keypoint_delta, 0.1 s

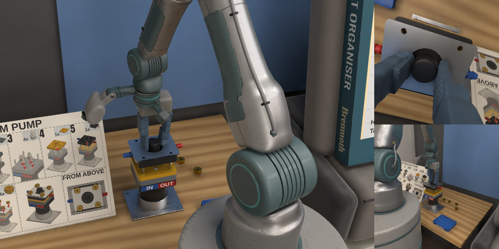R -63 867 1100, 0 100 0, -94 0 -33, 32. Base. Camera 1086, 3 59 81, 100 -5 0

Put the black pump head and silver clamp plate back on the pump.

R500502501491501497510501504 B500500500
